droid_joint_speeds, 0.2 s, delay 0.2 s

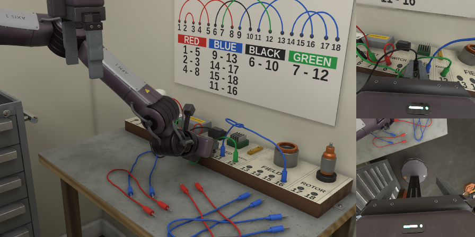R joints 162 25 -113 127 -55 57 -163, 302 -53 379, 0 0 -100, 0 -100 0, 110. L joints 84 7 -130 63 -39 -58 -12, 718 138 67, 88 33 -35, 35 -94 0, 11. Torso joints 736. Base. Camera 106 -675 512, 49 80 -34, 85 -52 0

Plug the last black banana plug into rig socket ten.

[0.00, -0.01, -0.01, -0.01, 0.00, 0.00, -0.01, 0.00, -0.06, -0.04, -0.03, -0.09, 0.06, 0.02, -0.02, 1.00, -0.001, 0.000, 0.000, 0.00]
